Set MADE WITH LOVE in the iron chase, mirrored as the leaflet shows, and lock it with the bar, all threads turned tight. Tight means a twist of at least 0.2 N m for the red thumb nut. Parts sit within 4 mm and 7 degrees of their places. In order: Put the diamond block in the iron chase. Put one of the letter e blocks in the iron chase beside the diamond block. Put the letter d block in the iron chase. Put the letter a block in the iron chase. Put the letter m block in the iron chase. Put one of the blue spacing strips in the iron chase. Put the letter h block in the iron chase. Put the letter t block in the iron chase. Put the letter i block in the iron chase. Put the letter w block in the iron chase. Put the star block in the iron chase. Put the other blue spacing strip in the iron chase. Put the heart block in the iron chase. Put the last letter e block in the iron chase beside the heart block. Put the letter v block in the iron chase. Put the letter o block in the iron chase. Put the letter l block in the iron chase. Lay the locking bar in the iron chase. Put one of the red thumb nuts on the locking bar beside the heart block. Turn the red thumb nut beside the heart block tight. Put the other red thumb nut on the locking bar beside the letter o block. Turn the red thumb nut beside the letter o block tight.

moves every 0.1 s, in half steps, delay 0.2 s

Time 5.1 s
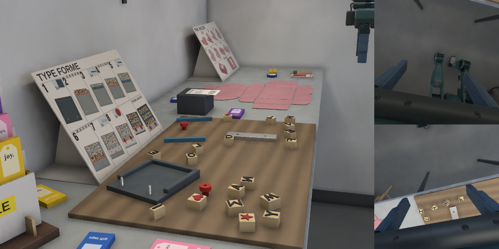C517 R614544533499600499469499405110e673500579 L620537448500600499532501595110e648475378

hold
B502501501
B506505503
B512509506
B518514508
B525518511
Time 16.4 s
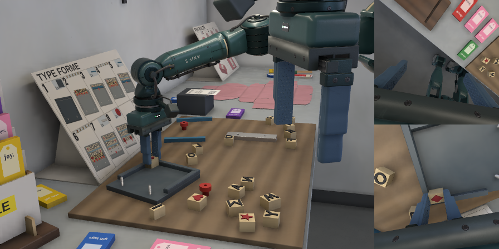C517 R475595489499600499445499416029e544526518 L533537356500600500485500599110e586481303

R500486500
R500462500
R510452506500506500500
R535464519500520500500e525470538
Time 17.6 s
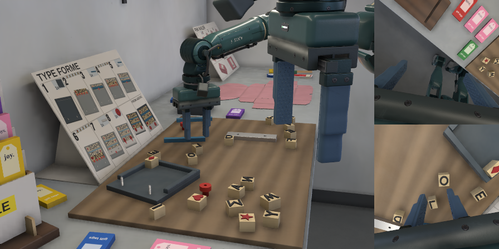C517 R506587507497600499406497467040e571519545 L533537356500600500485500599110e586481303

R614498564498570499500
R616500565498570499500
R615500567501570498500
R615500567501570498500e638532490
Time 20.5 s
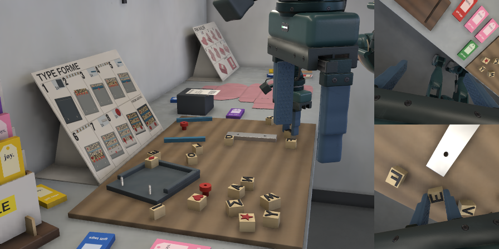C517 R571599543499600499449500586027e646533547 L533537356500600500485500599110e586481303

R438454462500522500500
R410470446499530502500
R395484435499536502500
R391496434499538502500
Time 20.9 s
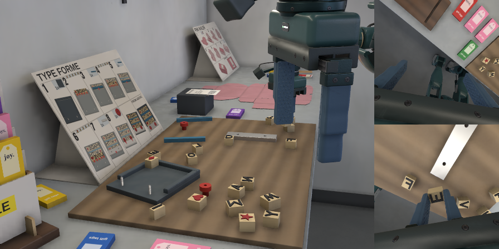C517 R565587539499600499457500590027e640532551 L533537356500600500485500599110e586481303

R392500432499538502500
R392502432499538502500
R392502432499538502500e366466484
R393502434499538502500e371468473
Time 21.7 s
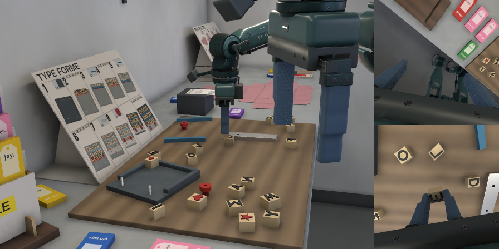C517 R519586510499600499511501599027e582518550 L533537356500600500485500599110e586481303

R393502434500538500500
R392502432499538502500
R407508442499532502500
R431518459499524502500
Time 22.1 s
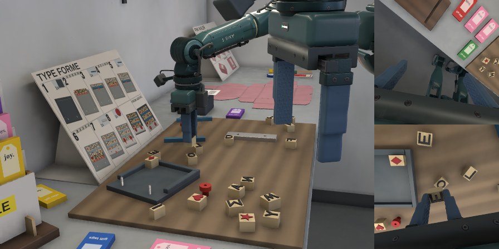C517 R496585496500600500539500592027e559516535 L533537356500600500485500599110e586481303

R458520476499516502500
R481512492
hold
hold
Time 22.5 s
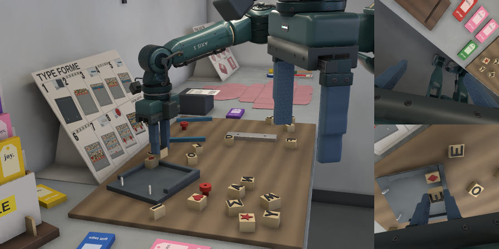C517 R481588485499600499555501583027e546519521 L533537356500600500485500599110e586481303

hold
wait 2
R501500503
hold
hold
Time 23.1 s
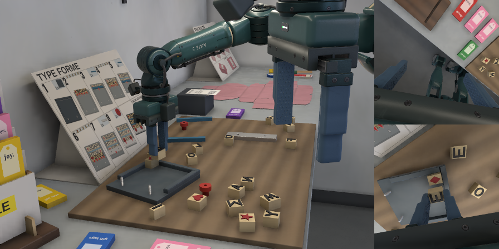C517 R480588485499600499556502583027e546520521 L533537356500600500485500599110e586481303

hold
R499508502
R498518504
R497528501
R497530501
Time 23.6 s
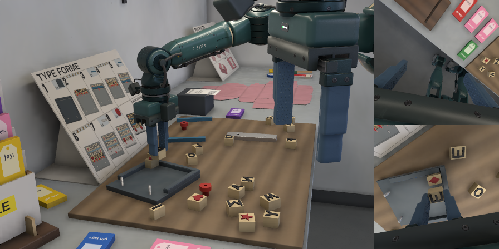C517 R480589486499600499556502583027e546520521 L533537356500600500485500599110e586481303

R499524502
R500514504
R500506504
R499504502
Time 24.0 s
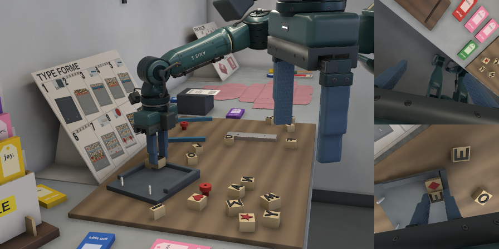C517 R480595486499600499556501583027e546523520 L533537356500600500485500599110e586481303

R499502502501500498500
hold
hold
R499502502500500500510
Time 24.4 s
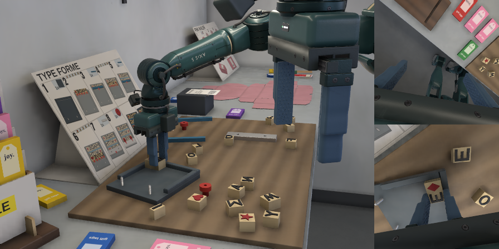C517 R480595487499600499556501583027e545523520 L533537356500600500485500599110e586481303

R499502502500500500505
R500500500
hold
R501494498
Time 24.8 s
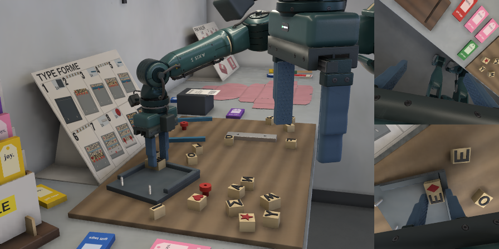C517 R480596487500600499556501583036e545523520 L533537356500600500485500599110e586481303

R500476500
R503456503
R517456518500496500500
R538470539500490500508
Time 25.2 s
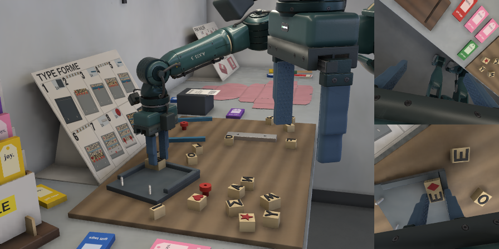C517 R480594487500600499556501583032e546522520 L533537356500600500485500599110e586481303

R560486566500484500500e558482569
R578496584500480500500e577486581
R586498591500478500500
R588498590500478500500
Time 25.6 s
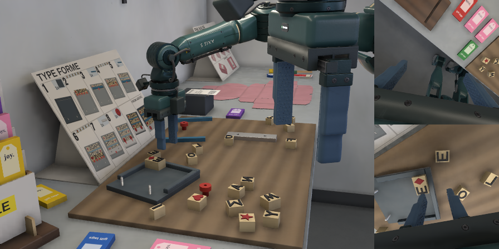C517 R487587495499600499550501587040e553518530 L533537356500600500485500599110e586481303

R586500590500478500500
R586500591501478498500
R586500591501478498500
R585502587501478498500
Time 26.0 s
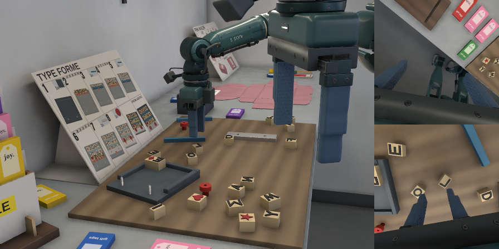C517 R506587514498600499535502594040e574518546 L533537356500600500485500599110e586481303

R569512569500482500500
R547522549500488500500
R522518524501494498500
hold
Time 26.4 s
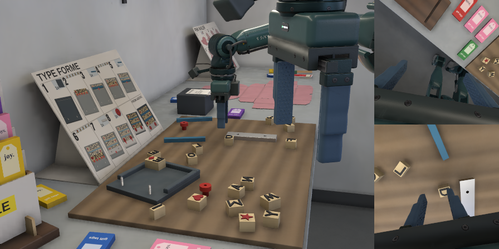C517 R523588532498600499520502598040e595522555 L533537356500600500485500599110e586481303

R500500500
hold
R500504500
R500520496
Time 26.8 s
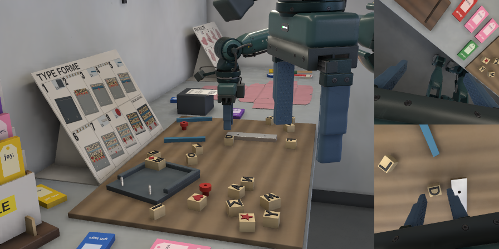C517 R526590535499600499517501598040e598523555 L533537356500600500485500599110e586481303

R499536491500502500500
R499540491
R500532496
R500520500
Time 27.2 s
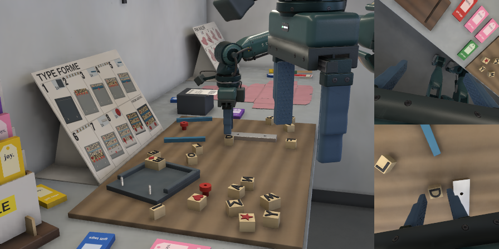C517 R526594535499600499518501598040e597523555 L533537356500600500485500599110e586481303

R500510500500500500478
hold
hold
hold
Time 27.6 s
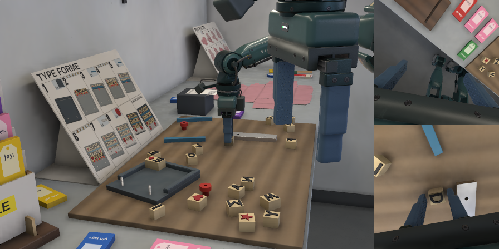C517 R526599534499600499518501598040e596524555 L533537356500600500485500599110e586481303

hold
hold
hold
hold
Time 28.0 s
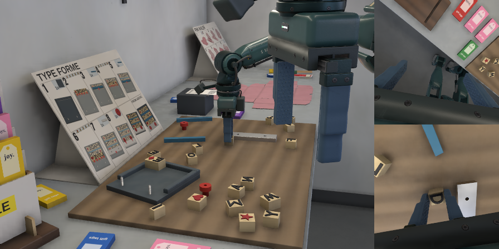C517 R526599534499600499518501598027e595524555 L533537356500600500485500599110e586481303

R500496500
R500474500
R498452499500496500500
R488442487500478500500
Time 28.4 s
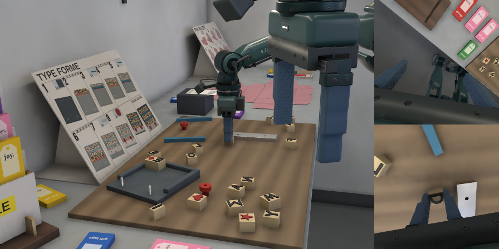C517 R526598534499600499518501598027e596524555 L533537356500600500485500599110e586481303

R476448469500456500500e477482493
R461464452500428500500
R450480438498406499500
R446494432498396499500
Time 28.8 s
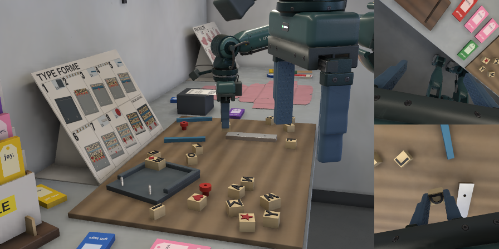C517 R522587530499600499495501600027e594522554 L533537356500600500485500599110e586481303

R444500432500394500500
R446502432499394502500e426484465
R446500430497396501500e429488462
R446498432499396502500e431496459
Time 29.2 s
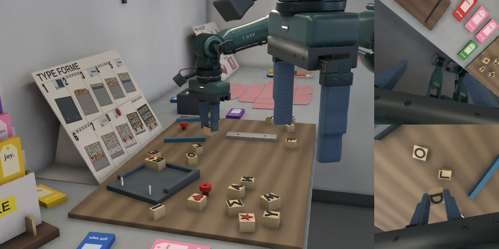C517 R510585515500600499427501568027e579519549 L533537356500600500485500599110e586481303

R446502432500394500500e434500456
R446502432500394500500e432500449
R444500432499394502500
R444500432499394502500
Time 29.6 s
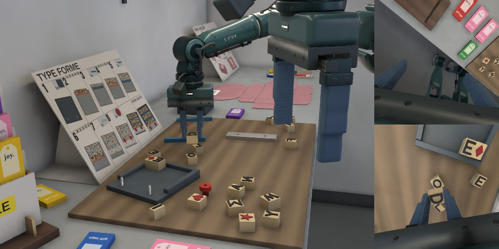C517 R499585500500600499400500497027e564517540 L533537356500600500485500599110e586481303

R447502435499400502500
R459512447499418502500
R472520463499442502500
R485516483501470503500
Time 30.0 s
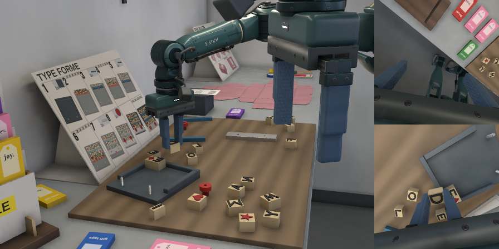C517 R487586486500600499429499429027e551519528 L533537356500600500485500599110e586481303

R495506496
R500500500500500500500
hold
hold
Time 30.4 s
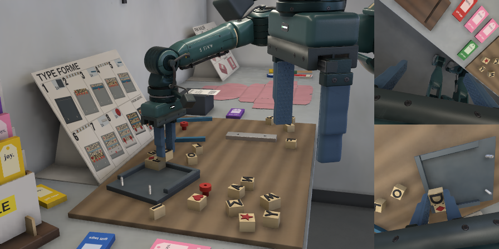C517 R485588483499600499444499417027e548521523 L533537356500600500485500599110e586481303

R500510500
R502518501
R502528501
R500530500
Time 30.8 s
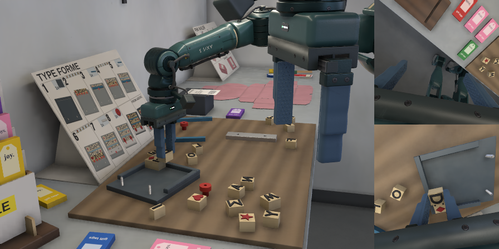C517 R485590482499600499444499417027e548521523 L533537356500600500485500599110e586481303

R499524502
R498514504
R498508504
hold
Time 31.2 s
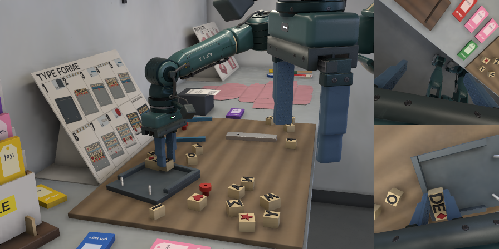C517 R485595483499600499444499417027e547524523 L533537356500600500485500599110e586481303

hold
hold
R499500502500500500510
R499500502500500500505
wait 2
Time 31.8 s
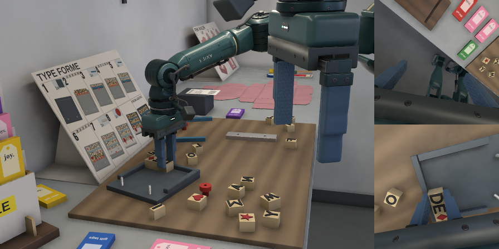C517 R485596483499600499444499417027e547524523 L533537356500600500485500599110e586481303

R500488500
R500464500
R510454491499512502500e504468506
R529462477500532500500e509470510
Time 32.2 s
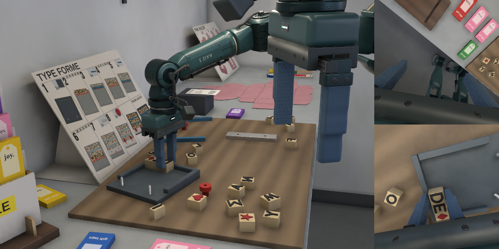C517 R485595483499600499444499417032e547524523 L533537356500600500485500599110e586481303

R548478461500556500508
R567492447500580500500
R578498441500592500500
R582498438500596500500
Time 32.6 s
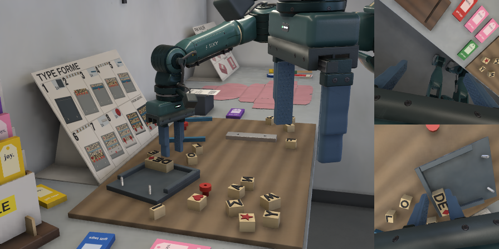C517 R490587479499600499427498432037e549518525 L533537356500600500485500599110e586481303

R582498436498598499500e501484498
R580500436498598499500
R580500438498596499500
R566512449498580499500
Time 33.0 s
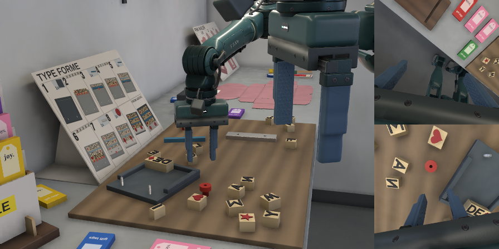C517 R508587466498600500400498495040e550516526 L533537356500600500485500599110e586481303

R547522463498558499500
R528520479498532499500
R510508491498512499500
hold
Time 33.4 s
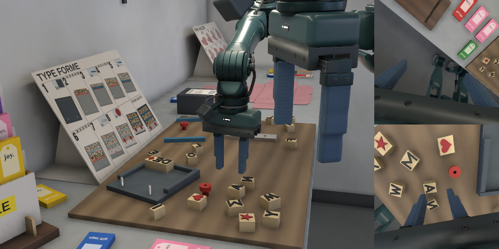C517 R522589455499600500414499551040e548515524 L533537356500600500485500599110e586481303

hold
hold
hold
hold
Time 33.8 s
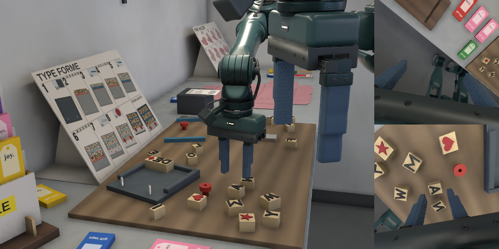C517 R523590454499600499417500555040e548516523 L533537356500600500485500599110e586481303

R498500499
hold
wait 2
R503520499
R505538498
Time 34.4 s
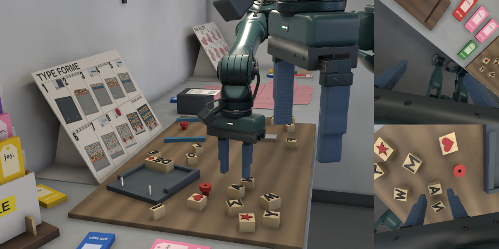C517 R523590454499600499417500555040e548516523 L533537356500600500485500599110e586481303

R505540498
R503532499
R500520500
R500510500500500500478e497498497
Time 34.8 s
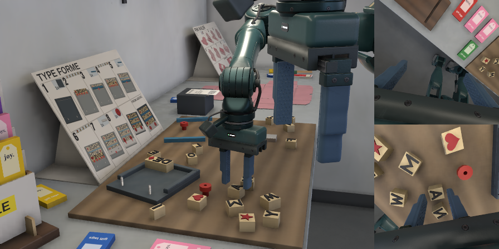C517 R524597454499600499417500555040e547519522 L533537356500600500485500599110e586481303

Le498500499
hold
hold
R500496500
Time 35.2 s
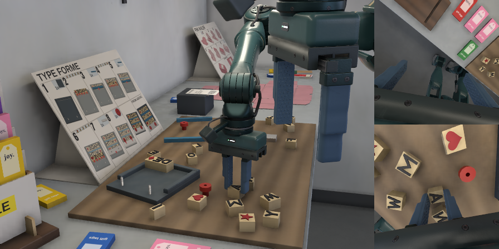C517 R524599454499600499417500555027e547520522 L533537356500600500485500599110e586480303

R500476500
R497452503500504500500
R484442513500522500500
R465446527500546500500e513472512
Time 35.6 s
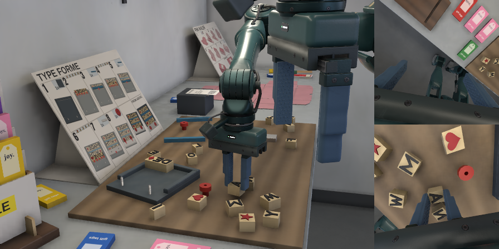C517 R524596454499600499417500556027e547519522 L533537356500600500485500599110e586481303

R443462544500574500500e513478512
R428482555500596500500e511488511
R421494561500604500500
R418498562500608500500
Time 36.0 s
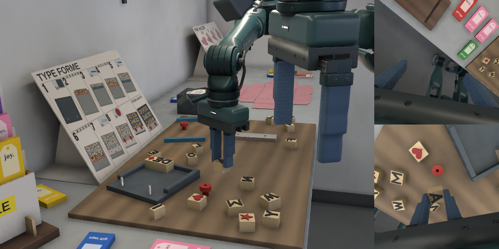C517 R515586460499600499446500584027e550514525 L533537356500600500485500599110e586481303

R421502561500606500500
R424504558500602500500
R441512545500582500500
R459520531500558500500
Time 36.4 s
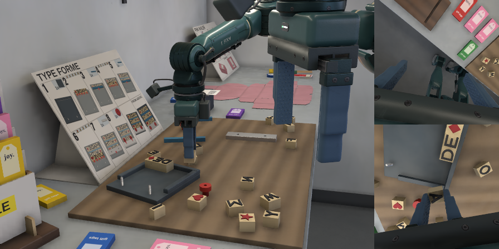C517 R497585473499600499523501597027e550515526 L533537356500600500485500599110e586481303

R478516517500530500500
R493506506
hold
hold
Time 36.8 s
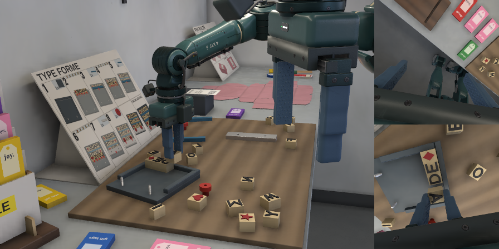C517 R490588479499600499556501583027e549517524 L533537356500600500485500599110e586481303

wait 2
R500508500
R499518502
R499528502
R499530502e494504493
